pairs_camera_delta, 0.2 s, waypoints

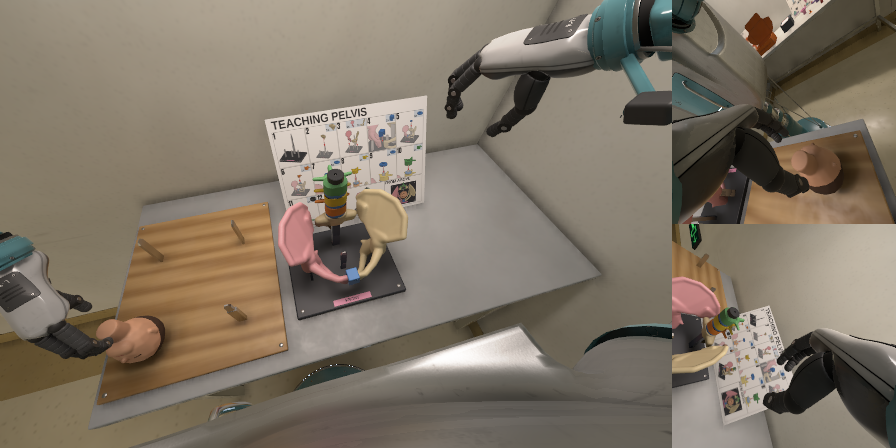R 204 -156 352, 4 30 95, -77 -60 22, 46, tips 15 16 124, 24 77 125, 6 78 125. L -397 164 388, 0 56 83, -71 -59 40, 68, tips 15 -5 125, 24 -89 126, 7 -88 125. Base. Head -15 55. Camera 576, 0 -57 -82

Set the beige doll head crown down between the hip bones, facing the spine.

R: position x=+14 y=-3 z=-2 rotation rx=+1.0 ry=-3.9 rz=-6.1 thumb thumb_x=+0 thumb_y=+0 thumb_z=+0 index index_x=+0 index_y=+0 index_z=+0 middle middle_x=+0 middle_y=+0 middle_z=+0 | L: position x=+0 y=+0 z=+0 rotation rx=+0.0 ry=-0.1 rz=+0.0 grip=-1 thumb thumb_x=+0 thumb_y=+0 thumb_z=+0 index index_x=+0 index_y=+0 index_z=+0 middle middle_x=+0 middle_y=+0 middle_z=+0 | base forward=+0 left=+0 turn_left=+0.0
